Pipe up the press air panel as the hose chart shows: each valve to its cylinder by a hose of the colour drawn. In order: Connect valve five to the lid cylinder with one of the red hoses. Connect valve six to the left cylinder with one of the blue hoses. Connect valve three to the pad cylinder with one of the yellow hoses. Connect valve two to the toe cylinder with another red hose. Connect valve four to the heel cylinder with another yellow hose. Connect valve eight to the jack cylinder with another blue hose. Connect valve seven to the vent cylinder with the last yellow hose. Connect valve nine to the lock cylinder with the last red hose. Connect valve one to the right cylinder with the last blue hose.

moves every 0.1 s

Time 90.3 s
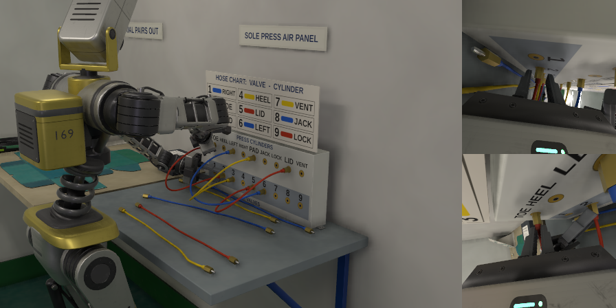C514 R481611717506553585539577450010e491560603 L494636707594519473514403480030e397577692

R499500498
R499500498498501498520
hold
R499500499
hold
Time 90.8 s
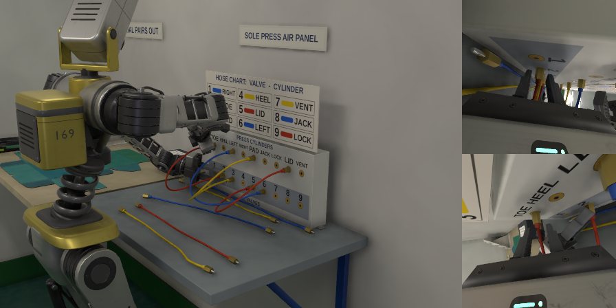C514 R481611717508555583541574447030e490558604 L494636707594519473514403480030e397577692

hold
hold
R504491489 L490497507
R507482479 L481495513
R510481475498501502500 L479495514501498501500
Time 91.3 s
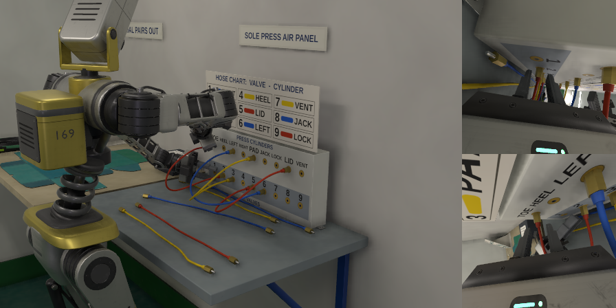C514 R482607711508555583541574447030e496555600 L489635711594519473514403480030e395576693

R510486475495502504500 L483498509501496502500
R516490469492505507500 L483501508501494503500
R523491461491507511500 L482502507501492505500
R527493456490508513500 L483502505501491506500
R528495454490508514500 L484502503501491506500
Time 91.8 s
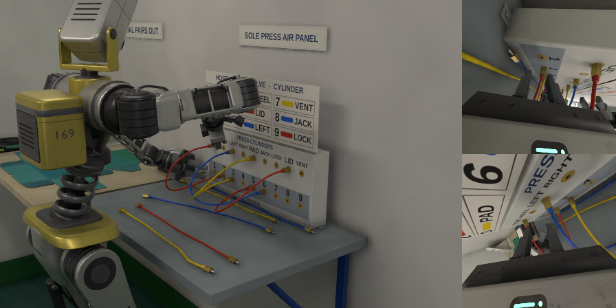C514 R493602692506568573521571433030e510546587 L480635714595527486525405480030e383571696

R528496454491508515500 L485502504501491506500
R529496454492508515496 L486502505500491506494
R529498454493509516500 L488501505500491507500
R528499454494509516500e520498456 L489501505499491507500
R527500454495509516500e517499454 L490500506499491508500
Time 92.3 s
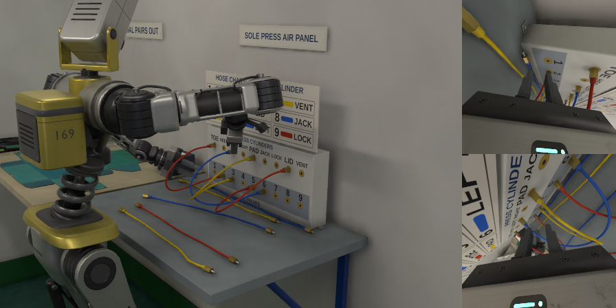C514 R507600667496576564491564424026e523543565 L473636717592539502539409486024e372567696

R527500455496509516500 L490501507499491509500
R526502456497509516500 L491499508499490509500
R525503458497509516500 L491499508498490510500
R524505460498509517500 L491500508497490511500
R523506462498510517500 L492499509497489512500
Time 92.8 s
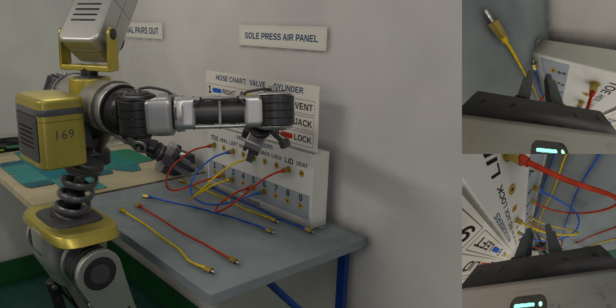C514 R520602644483576563459553426026e528547540 L468636722581556516557418497024e367564696

R521509464499510516500 L492499510496489513500
R519511468499509515500 L491499510495489513500e502493502
R517513473499509515500 L492499511494489513500
R515514477499509514500 L492500510494489514500
R513516481500508513500 L493499510494489514500
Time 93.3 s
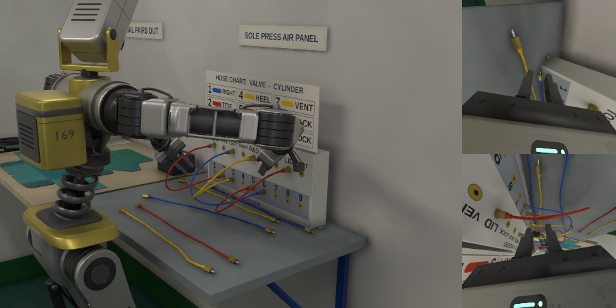C514 R529608629474571566435538434026e526554525 L464635727561576525574435518024e368561697

R511518485500508512500 L493500509493489514500
R510519490500507511500 L493500509492489514500
R508520493499507511500 L494500509492489513500
R506521497499507511500 L494501509492489513500
R505522500500506510500e499512505 L493501508491489513500
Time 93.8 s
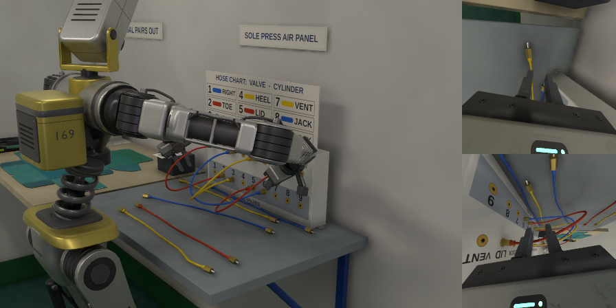C514 R534618625469565570420522444026e525561522 L460635732535591522581459542024e376558699

R504524503500506510500e500512510 L493502508491490513500
R503525505500506510500 L494502508491490512500
R503526508499506509500 L494504507490490512500
R503527511499505509500 L494505506490490512500
R503529515500505508500 L495507506490490511500
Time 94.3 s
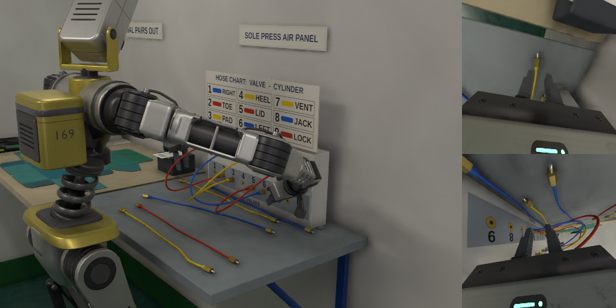C514 R535632629465559573413507452026e525570529 L457637735510599509578486561024e390559698

R504529516500505508500 L496509505490490510500
R505524514500504506500 L497509504492493507500
R505517511500503503500 L499508503495496504500
R504509507501502501500 L499506502498498502500
R502504503
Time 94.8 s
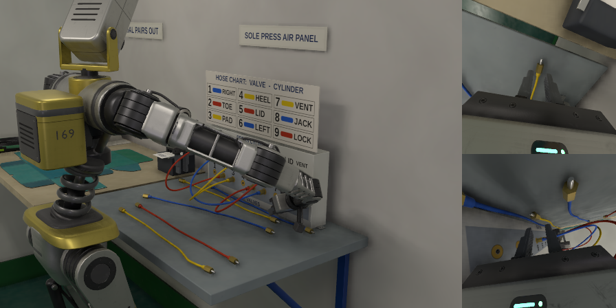C514 R538642634465556575410501457026e522579539 L456641737500600499572500569024e402563696

R501501500500500500500 L500501500
hold
hold
L500500501500499500500
hold
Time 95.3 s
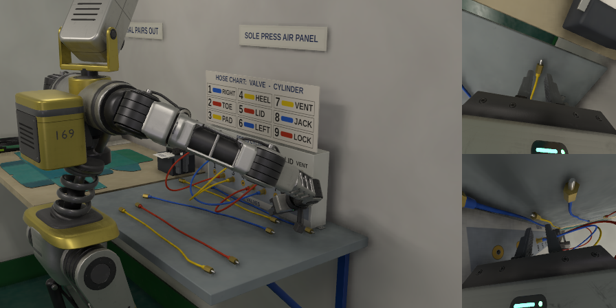C514 R538642634464556575410501457026e522579539 L456641737500600500572500570024e402563695

hold
R499509503500499500500 L499507500
R498517507499498501500 L499515501501499500500
R497519509 L499519501
R498514508 L500519502
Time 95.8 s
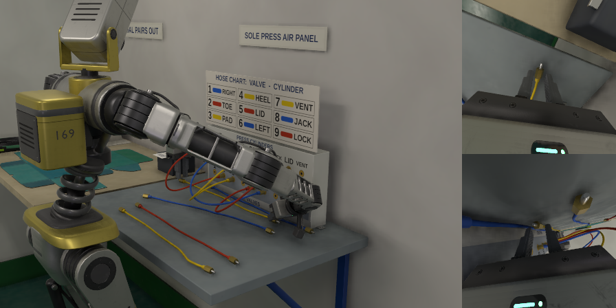C514 R537648637463556574411499455026e520582545 L456647737500600500571500571024e403566695

R498508504 L500515501
L500511500
hold
L500502500
hold
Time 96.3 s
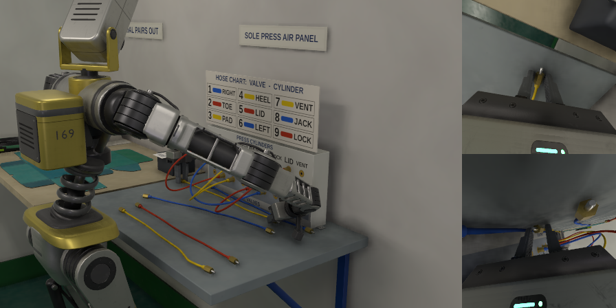C514 R537649638463556574411499455026e519583546 L456651738500600500571500570024e406569693

R500500499500500500474 L500500500500500500476
hold
R500500500
hold
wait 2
R495492496502500501500 L496492496494500495500
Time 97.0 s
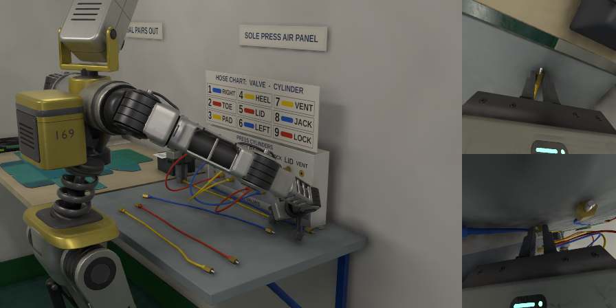C514 R537649638463556574411499455015e519583546 L456651737500600500571500570015e406569693

R489484491504500502500 L489484491490500490500
R479485483504500501500 L478484484491499490500
R468491475502499501500 L468491475494500494500
R461496469501498501500 L460497469
R458498466501497501500e498490460 L456499465499500499500
